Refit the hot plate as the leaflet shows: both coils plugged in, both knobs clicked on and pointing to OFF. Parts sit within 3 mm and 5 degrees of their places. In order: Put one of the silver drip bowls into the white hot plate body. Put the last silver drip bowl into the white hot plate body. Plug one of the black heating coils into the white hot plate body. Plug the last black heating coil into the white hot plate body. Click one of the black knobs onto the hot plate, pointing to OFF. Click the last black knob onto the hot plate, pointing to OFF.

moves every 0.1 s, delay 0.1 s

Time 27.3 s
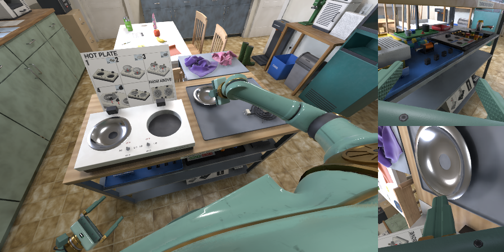C553 R526607382471567568528574439000e602576304 L416664262558513580578517440110e420608177 E476553

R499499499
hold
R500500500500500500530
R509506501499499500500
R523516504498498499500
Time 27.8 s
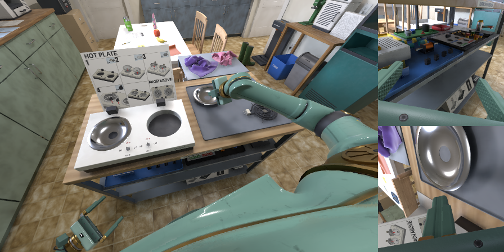C553 R525606380467567566530574440025e604574303 L416664262558513580578517440110e420608177 E476553

R534523506498498499500
R536524506497498500500
R527518504
R512507502499499500500
hold
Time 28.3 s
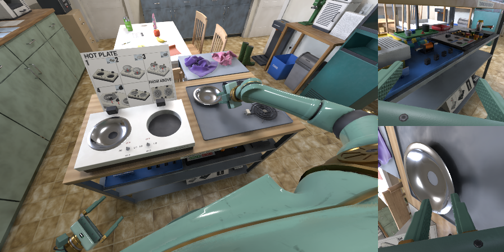C553 R539616382466570563533571438030e611569299 L416664262558513580578517440110e419608177 E476553

hold
R500500499
hold
hold
R501500499
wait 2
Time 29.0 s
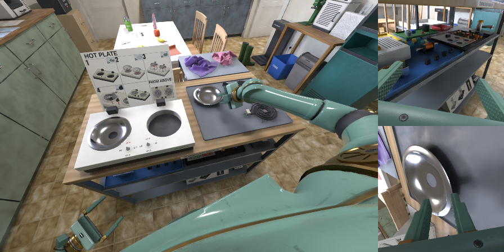C553 R540616382466571562534571438030e611568299 L416664262558513580578517440110e420608177 E476553

R499501500
R496510504
R494518509500500499500
R493520511
R493518511
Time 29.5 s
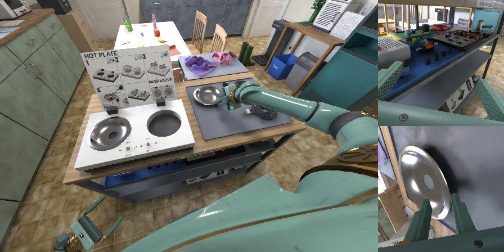C553 R539620384466571562534571438030e609571300 L416664262558513580578517440110e420608177 E476553

R494514509
R495511508
R496509508
R496507507
R497504504
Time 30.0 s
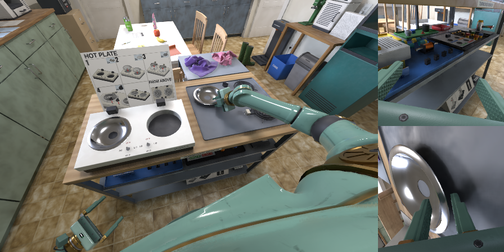C553 R536629390467571562534570438030e601578303 L416664262558513580578517440110e420608177 E476553

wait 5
R501500500
hold
hold
hold
R500500500500500500470
hold
hold
hold
hold
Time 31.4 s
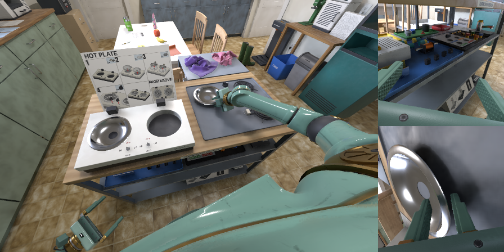C553 R535629390467571562534570438021e601578303 L416664262558513580578517440110e420608177 E476553

hold
hold
R501500500
R501495498500499500500
R501486496500496500500
R500476493501492501500
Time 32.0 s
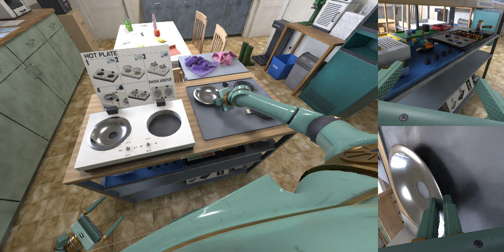C553 R536628390466570562535571439009e603577303 L416664262558513580578517440110e420608177 E476553

R500467490501489501500
R497463486501488501500
R493461481501487502500
R486463474502487502500
R479465468502487502500
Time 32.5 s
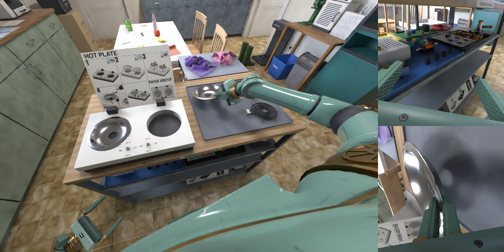C553 R534610382452569555546573449007e612564301 L416664262558513580578517440110e420608177 E476553

R472470463501487502500
R467477461501486502500
R463486461501486502500
R459493462501487502500
R456499463501487503500
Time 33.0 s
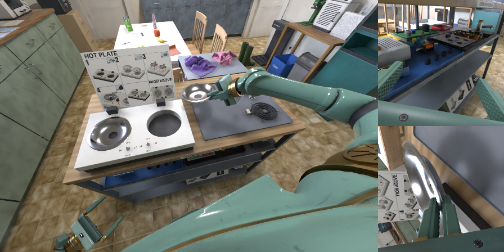C553 R517599362439566543555575463007e612562302 L416664262558513580578517440110e420608177 E476553

R454503463501487503500
R455505464501487502500
R455505464501487502500
R459504467501488502500
R468503474501490502500
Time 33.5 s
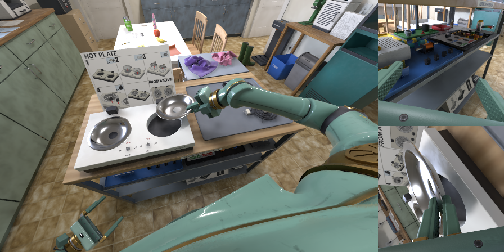C553 R496601345429564529559577476007e603572305 L416664262558513580578517440110e420608177 E476553

R479502483500493502500
R491501492
hold
hold
hold
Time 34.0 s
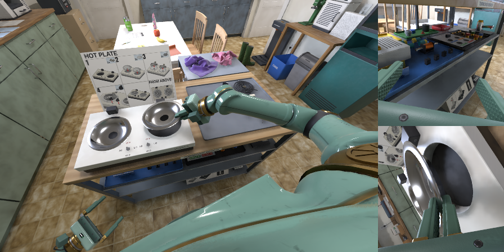C553 R486602337425562522560578482007e597577307 L416664262558513580578517440110e420608177 E476553

R499509500501500501500
R497518500
R497520499
R499516499
R501513499
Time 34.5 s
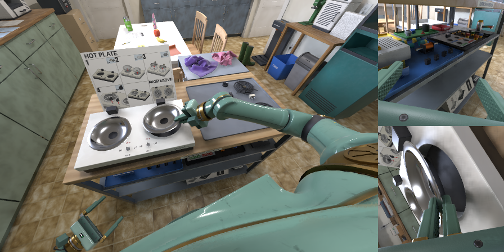C553 R485610337424562523559579483007e596581305 L416664262558513580578517440110e420608177 E476553

R501509499
R501505500
hold
hold
hold
R500499499500500500514
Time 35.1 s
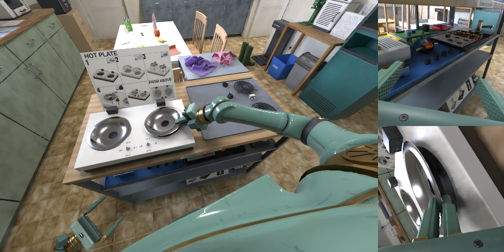C553 R485613337425562523559579483007e596582304 L416664262558513580578517440110e420608177 E476553

R500500499500500500508
hold
R500500500
hold
R500499500
R500499500499500496504e496501503
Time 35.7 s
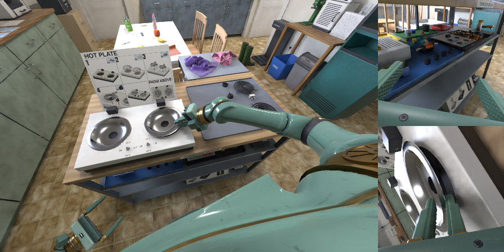C553 R485613337425562522559579483015e596582304 L416664262558513580578517440110e420608177 E476553

R501500500497499489500e488498511
R502500499495499483500
R502500499494500481500
R503499498495500483504
R505499498496500485500
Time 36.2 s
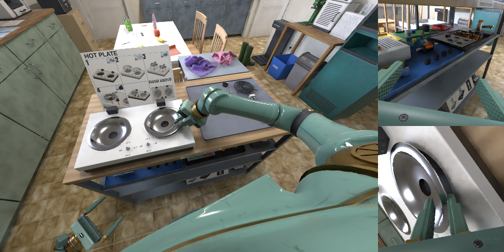C553 R486613337444581517578559478023e587578313 L416664262558513580578517440110e420608177 E476553

R507499498497500489500
R508498498
R510491497497502498507
R511479496494507498500
R518475500491511496525
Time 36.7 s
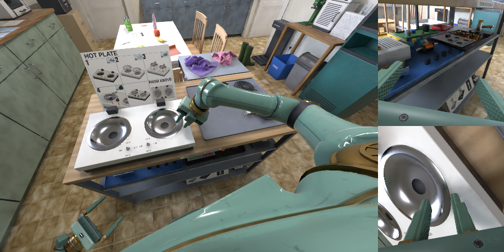C553 R491608335453587513582548470030e587573316 L416664262558513580578517440110e420608177 E476553

R529480506489513495500
R541488514489515495500
R549496519489515495500
R553500521490516495500
R554501521491516494500
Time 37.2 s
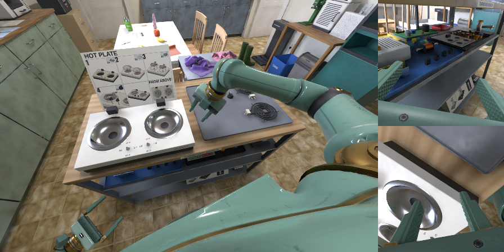C553 R513603343464593507574533441055e599561314 L416664262558513580578517440110e420608177 E476553

R553501520491516493500
R553502521492516493500
R553505521493516493500
R553507521493517493500
R552509520494517493500
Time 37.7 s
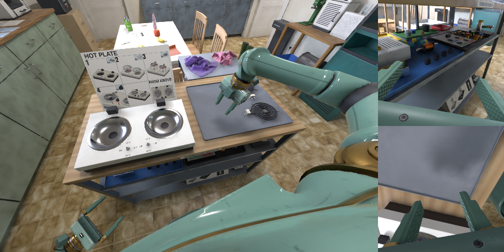C553 R541605354477597502555515418055e610554307 L416664262558513580578517440110e420608177 E476553

R551512520495517492500
R551514521496517492500
R551516521497517492500
R551519520498518492500
R550521520499518492500
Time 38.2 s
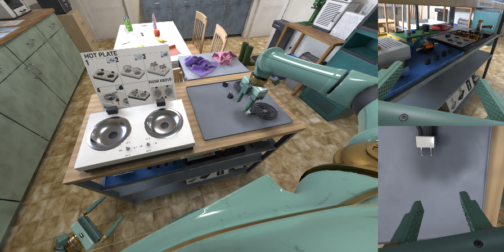C553 R569613365491600500527502404055e612552305 L416664262558513580578517440110e420608177 E476553

R545519518500515492500
R535515514500512494500
R522509509501508496500
R510504504
hold
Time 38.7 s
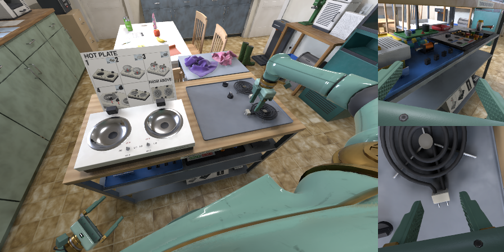C553 R585620372499600500508500400055e612554305 L416664262558513580578517440110e420608177 E476553

R499500500500500499500
hold
hold
R495511501500499500500
R490522501500498500500
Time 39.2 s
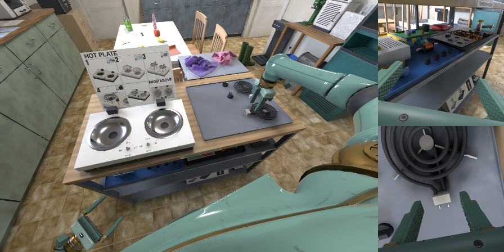C553 R584620372500600500508500400055e611554306 L416664262558513580578517440110e420608177 E476553

R491524501
R496518500
R498515499
R500513500
R500509500
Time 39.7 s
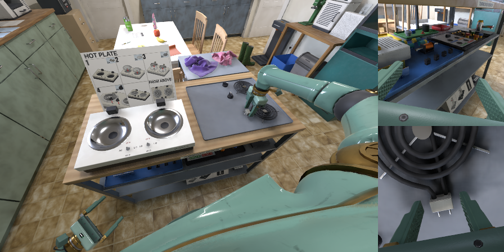C553 R581631372500600500509500400055e608559307 L416664262558513580578517440110e420608177 E476553

hold
hold
hold
R500499500500500500460
R500499500500500500460
R500499500500500500460
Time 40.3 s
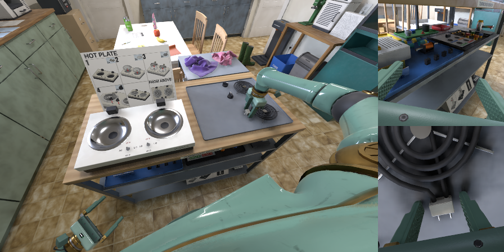C553 R581633372500600500509500400032e607560307 L416664262558513580578517440110e420608177 E476553

hold
R500495500500502500500
R500486500500506500500
R498475499500511500500
R493467498500515500500
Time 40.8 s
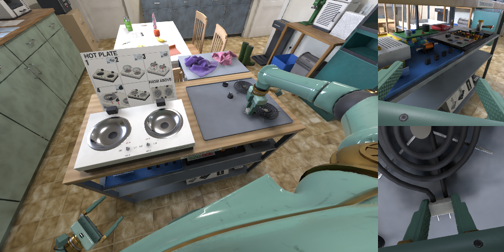C553 R581628372500600500500500400032e609558307 L416664262558513580578517440110e420608177 E476553

R482467497500517499500
R466473496499517499500
R454478494499517500500
R449480493499517500500
R448480493500518500500
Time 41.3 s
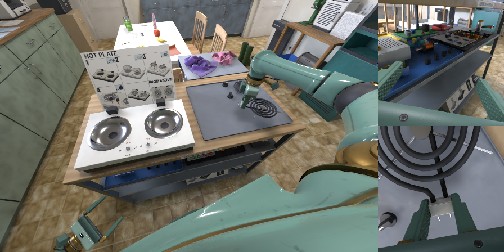C553 R566615370500600500471500404032e607555310 L416664262558513580578517440110e420608177 E476553

R447481493500518499500
R446483493499517499500
R447486493499517500500
R447489493500518500500
R446490493500518499500
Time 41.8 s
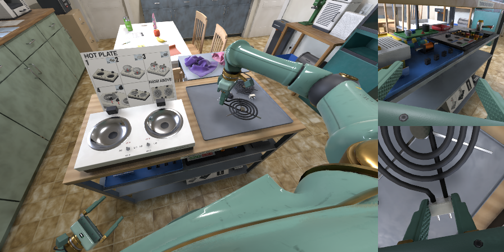C553 R537607366500600500441500419031e594556319 L416664262558513580578517440110e420608177 E476553

R446493493500517499500
R446496493500517500500
R446498492500517500500
R446498492500518500500
R445498492500518500500
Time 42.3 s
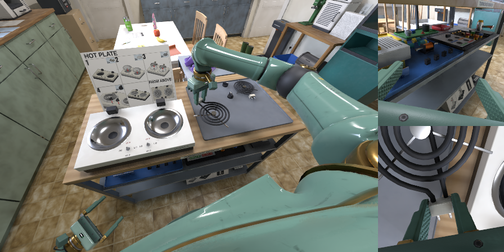C553 R505605362500600500416500446031e569554329 L416664262558513580578517440110e420608177 E476553

R446499493500518500500
R449501493500516500500
R451504493500514500500
R456508494500511500500
R460513495500507500500
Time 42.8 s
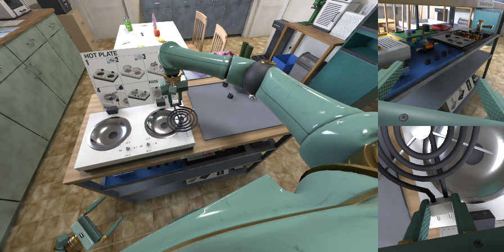C553 R478607359500600500404500472031e544553330 L416664262558513580578517440110e420608177 E476553

R466514496500504500500
R474512496500502501500
R485508497500501501500
R494504499
hold
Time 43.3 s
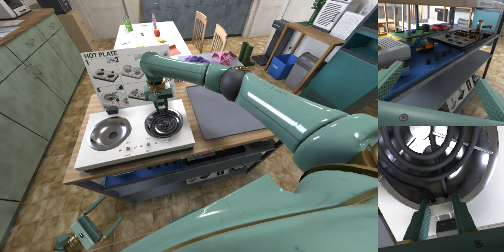C553 R466613357500600500403500476031e532555326 L416664262558513580578517440110e420608177 E476553

hold
hold
R499502504
R498505509
R497507508
R498506505
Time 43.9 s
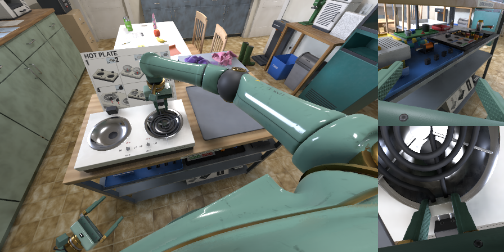C553 R465615359500600500403500476031e529556325 L416664262558513580578517440110e420608177 E476553

hold
R500500501
R501500500500500500500
hold
hold
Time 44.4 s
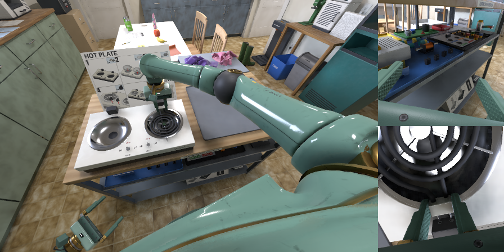C553 R465616360500600500403500476031e528556325 L416664262558513580578517440110e420608177 E476553

R500499500497500499500
R500497500494500499500
R500497502
R499498504
R499499505501499500500
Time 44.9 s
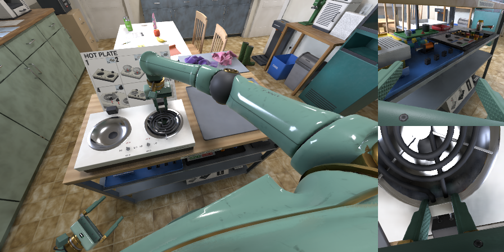C553 R465615361501600495403500476031e524555323 L416664262558513580578517440110e420608177 E476553

R498499506503500500500
R499500506505500501500
R500501504506500501500
R500501503504500501500
R500501504
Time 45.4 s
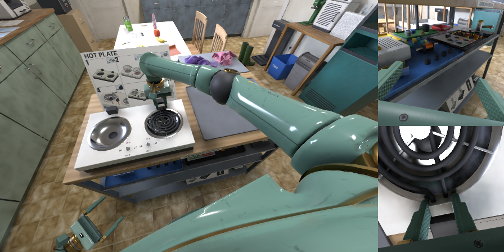C553 R464616364500600502403500476032e524556324 L416664262558513580578517440110e420608177 E476553

R499500505
R499500505
R500500503
hold
hold
R501500500500500500500
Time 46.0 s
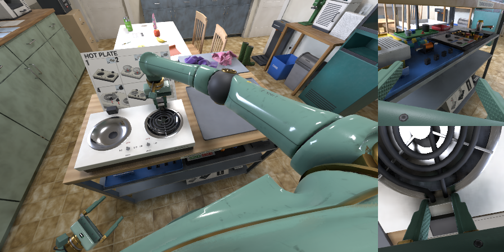C553 R464616365500600502403500476031e523555323 L416664262558513580578517440110e420608177 E476553

R502499497
R502499497499500499500
hold
hold
R501500497500500500519
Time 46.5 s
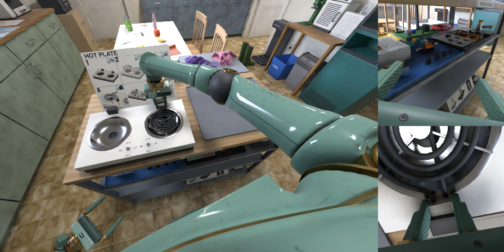C553 R464616365500600502403500476031e524555323 L416664262558513580578517440110e420608177 E476553

hold
hold
hold
hold
hold
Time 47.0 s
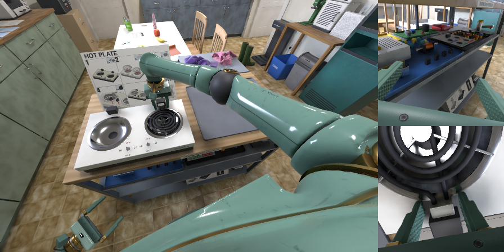C553 R464616364500600502403500476050e524556323 L416664262558513580578517440110e420608177 E476553

R503488499
R507476500
R515470504
R521472508
R516482506
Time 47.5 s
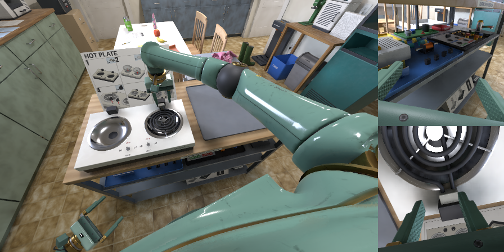C553 R470605366500600503403500476050e531551327 L416664262558513580578517440110e420608177 E476553

R506493502
R501499500499500499500
R500500499
hold
B500500501
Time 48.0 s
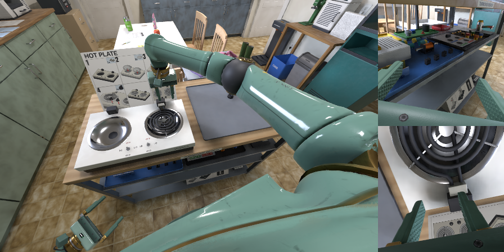C553 R471603367500600502403501476050e532550327 L416664262558513580578517440110e420608177 E476553

B501498507
B502493519
B504489533
B506485546
B508481557
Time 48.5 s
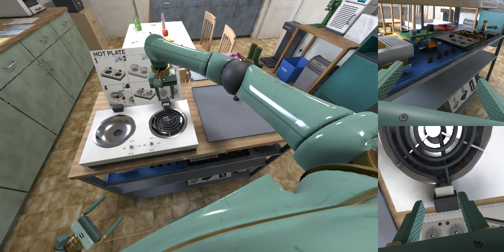C553 R471603367500600502403501476050e532550328 L416664262558513580578517440110e420608177 E476553

B509478566
B510477571
B511476575
B510476574
B510476572
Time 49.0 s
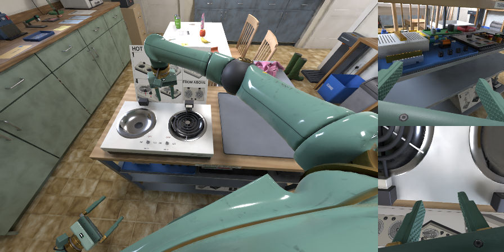C553 R471603367501600501403501476050e532550327 L416664262558513580578517440110e420608177 E476553

B509478567
B508481558
B506484548
B504488535
B503493521
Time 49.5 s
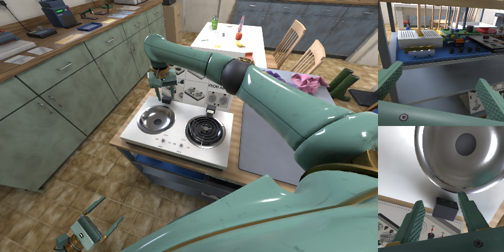C553 R471603367501600502403501476050e533550326 L416664262558513580578517440110e419608178 E476553

R500499500
hold
hold
hold
hold
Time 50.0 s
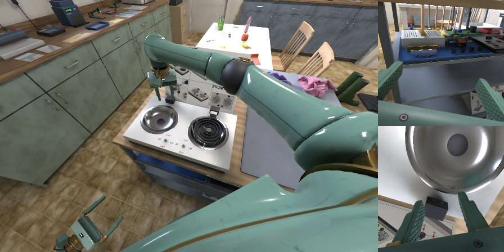C553 R471603367500600502403501476050e532550327 L416664262558513580578517440110e420608177 E476553

hold
hold
R512500496500501500504
R526500492499502500500
R540500488498503500500
R549500485498504501500
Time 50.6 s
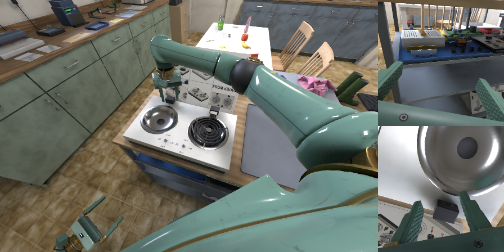C553 R480603364500600501402500478054e544551330 L416664262558513580578517440110e420608177 E476553

R553500484499504500500
R553501484499504500500
R553501484499505499500
R554500483499505499500
R553500483498504500500
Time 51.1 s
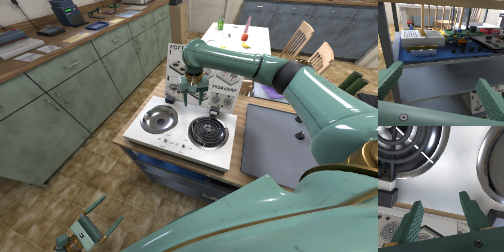C553 R508603356500600501401500487054e575551328 L416664262558513580578517440110e420608177 E476553

R553501484498504500500
R553501484499505499500
R552500484499505499500
R553500484499505500500
R553500484499504500500
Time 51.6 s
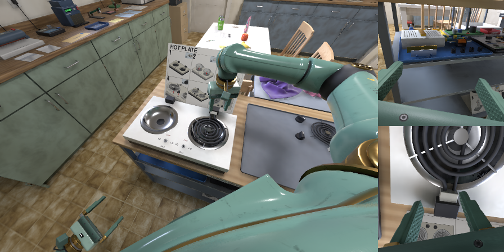C553 R534604349500600501400500494054e596549319 L416664262558513580578517440110e420608177 E476553

R553500484499504500500
R553500485500505499500
R552500485500505499500
R552501485499505500500
R553502484499504500500
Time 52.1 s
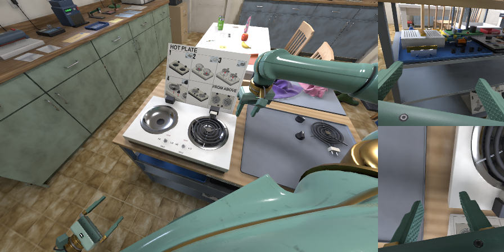C553 R565604340500600500400500503054e621541295 L416664262558513580578517440110e420608177 E476553

R552502485500504500500
R551503485500505500500
R551505485500505500500
R552506485500504500500
R552507485500504499500e508488465
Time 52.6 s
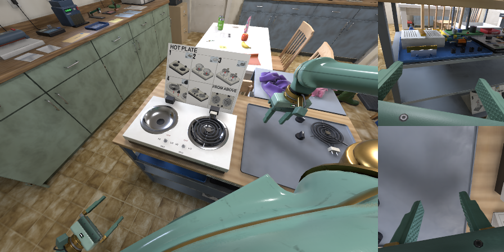C553 R590606333499600500401499511054e629533278 L416664262558513580578517440110e420608177 E476553

R551508485500505499500e505491470
R551509485500505500500e504494471
R551510485500505500500
R550510486500505500500
R551511486500504499500
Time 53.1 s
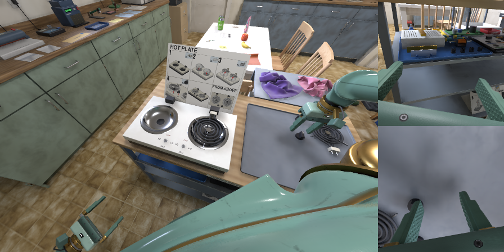C553 R620612325499600500402499520054e632528260 L416664262558513580578517440110e420608177 E476553

R552511485500504499500e501502485
R551510485500505499500e501505487
R550510485500505499500e501506491
R550510485501504499500e501507495
R550510486501504500500e501509498
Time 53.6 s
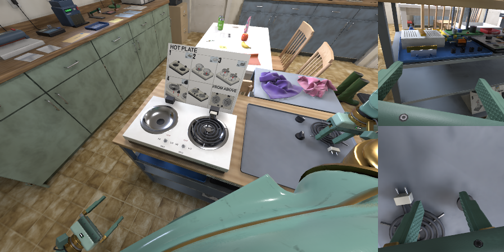C553 R647618317500600500404500527054e633530254 L416664262558513580578517440110e420608177 E476553

R542508488500504499500e501509501
R531506492500503499500
R517503496
hold
hold
